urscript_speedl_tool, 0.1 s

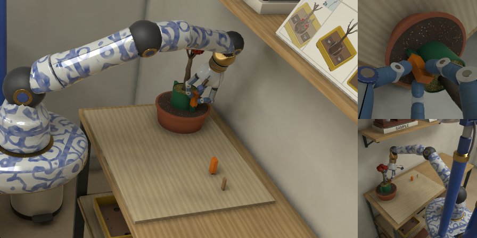R 194 921 1705, -25 92 31, -55 -40 73, 22, tips 0 -17 146, 17 10 146, -17 11 146. Base. Camera 1071, 7 51 86, 99 -14 0

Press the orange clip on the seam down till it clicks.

speedl(in_tool([0.000, 0.000, 0.000, 0.00, 0.00, 0.00]), a=5)
rq_move(205)
set_thumb([0.000, 0.000, 0.000])
set_index([0.000, 0.000, 0.000])
set_middle([0.006, -0.016, 0.000])
set_base([0.000, 0.000, 0.00])
